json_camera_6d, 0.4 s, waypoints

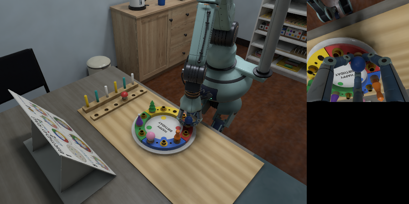R 154 87 972, 0 78 63, -8 63 -77, 22, tips 0 -19 146, 17 9 145, -16 9 145. Base. Camera 744, 0 -78 -63
{"arm": {"position": [0.154, 0.087, 0.972], "rotation": [0.996, 0.052, -0.067, -0.085, 0.627, -0.774], "gripper": 0.022, "thumb": [0.000, -0.019, 0.146], "index": [0.017, 0.009, 0.145], "middle": [-0.016, 0.009, 0.145]}, "base": [0.000, 0.000, 0.000]}

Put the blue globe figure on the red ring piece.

{"arm": {"position": [0.154, 0.088, 0.973], "rotation": [0.996, 0.052, -0.067, -0.084, 0.627, -0.774], "gripper": 0.007, "thumb": [0.000, -0.018, 0.145], "index": [0.014, 0.008, 0.144], "middle": [-0.014, 0.008, 0.144]}, "base": [0.000, 0.000, 0.000]}
